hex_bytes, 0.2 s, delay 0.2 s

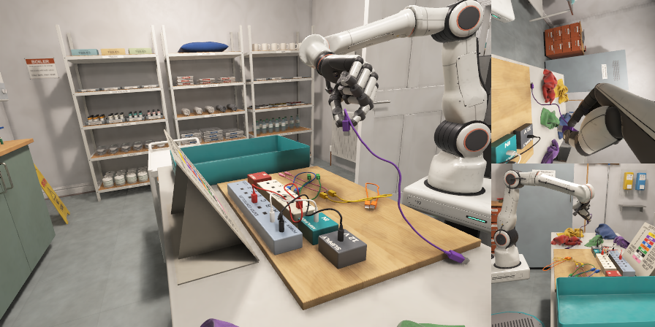R 239 96 642, -37 70 -61, 78 -13 -62, 0, tips 23 52 176, 23 82 178, 9 64 89, -14 61 80, -31 59 72. Base. Camera 388, -2 29 96, 100 6 0

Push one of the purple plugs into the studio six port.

8146049E29027508C7FFF800800800800800800800800800800800800800800800800800800
